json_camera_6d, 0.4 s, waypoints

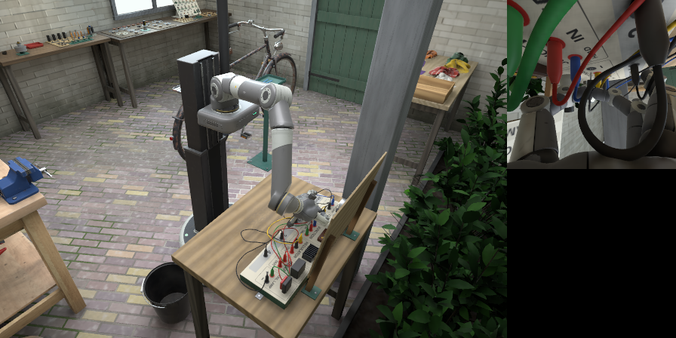R 290 184 1390, 68 23 69, -46 -61 65, 4, tips 0 -17 159, 30 94 176, 0 11 161, -30 94 177. Base. Camera 1039, 1 -81 -59
{"arm": {"position": [0.290, 0.184, 1.390], "rotation": [-0.572, 0.759, 0.310, -0.456, -0.609, 0.650], "gripper": 0.004, "thumb": [0.000, -0.017, 0.159], "index": [0.030, 0.094, 0.176], "middle": [0.000, 0.011, 0.161], "ring": [-0.030, 0.094, 0.177]}, "base": [0.000, 0.000, 0.000]}

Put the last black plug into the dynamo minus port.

{"arm": {"position": [0.288, 0.187, 1.392], "rotation": [-0.545, 0.768, 0.337, -0.455, -0.608, 0.651], "gripper": 0.000, "thumb": [0.000, -0.011, 0.155], "index": [0.030, 0.093, 0.177], "middle": [0.000, 0.002, 0.156], "ring": [-0.030, 0.094, 0.177]}, "base": [0.000, 0.000, 0.000]}
